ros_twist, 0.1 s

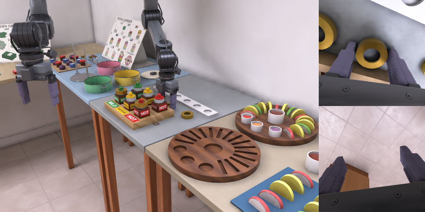R 546 -275 195, 5 0 -100, 50 87 2, 94. L 350 218 15, -1 0 -100, 89 45 0, 56. Base. Camera 1512 -165 573, -87 26 -42, 30 95 -3

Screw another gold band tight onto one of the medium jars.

right_twist: {linear: {x: 0.000, y: 0.000, z: 0.000}, angular: {x: 0.00, y: 0.00, z: 0.00}}
right_gripper: {position: 0.094}
left_twist: {linear: {x: 0.000, y: 0.000, z: 0.000}, angular: {x: 0.00, y: 0.00, z: 0.00}}
left_gripper: {position: 0.038}
cmd_vel: {linear: {x: 0.000, y: 0.000}, angular: {z: 0.00}}
